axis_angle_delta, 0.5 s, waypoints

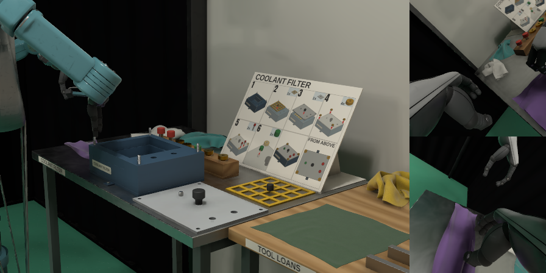R 401 -11 79, 1 1 -100, 49 87 2, 52, tips 15 13 124, 21 80 125, 4 81 126. L 437 199 167, 8 -2 -100, -98 18 -9, 51, tips 15 -14 125, 21 -80 125, 4 -81 125. Base. Camera -447 -1663 511, 60 76 -24, 79 -62 0

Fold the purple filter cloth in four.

right position: 0.0 1.9 -1.9; rotation: 0.02 -0.02 1.00 16.5; gripper: 5.2; thumb: 0.0 0.0 0.0; index: 0.0 0.0 0.0; middle: 0.0 0.0 0.0
left position: 0.1 -0.1 0.1; gripper: 5.2; thumb: 0.0 0.0 0.0; index: 0.0 0.0 0.0; middle: 0.0 0.0 0.0
base: 0.0 0.0 0.0
